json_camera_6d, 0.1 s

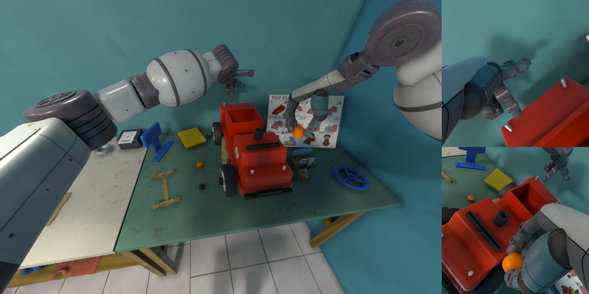R 246 -56 452, 8 83 55, -50 -45 74, 23, tips 21 37 152, 34 81 155, 8 80 154. L 50 -246 753, 5 61 79, -6 79 -61, 0, tips 81 -108 103, 24 -68 156, 8 -54 93. Base. Head -9 41. Camera 1412, 0 -75 -66
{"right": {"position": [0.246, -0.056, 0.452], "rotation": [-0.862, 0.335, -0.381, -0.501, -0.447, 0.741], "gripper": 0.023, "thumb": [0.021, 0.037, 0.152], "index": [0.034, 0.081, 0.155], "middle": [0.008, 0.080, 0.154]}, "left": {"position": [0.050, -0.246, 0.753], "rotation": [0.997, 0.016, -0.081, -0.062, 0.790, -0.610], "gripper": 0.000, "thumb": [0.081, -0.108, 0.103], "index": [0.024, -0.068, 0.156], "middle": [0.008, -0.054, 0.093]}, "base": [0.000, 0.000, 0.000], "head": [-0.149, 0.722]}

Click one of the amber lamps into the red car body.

{"right": {"position": [0.238, -0.052, 0.448], "rotation": [-0.761, 0.424, -0.492, -0.643, -0.384, 0.663], "gripper": 0.008, "thumb": [0.025, 0.067, 0.141], "index": [0.032, 0.063, 0.149], "middle": [0.008, 0.064, 0.147]}, "left": {"position": [0.053, -0.236, 0.766], "rotation": [0.995, 0.061, -0.077, -0.095, 0.797, -0.596], "gripper": 0.000, "thumb": [0.040, -0.057, 0.099], "index": [0.021, -0.061, 0.154], "middle": [0.008, -0.055, 0.093]}, "base": [0.000, 0.000, 0.000], "head": [-0.152, 0.720]}
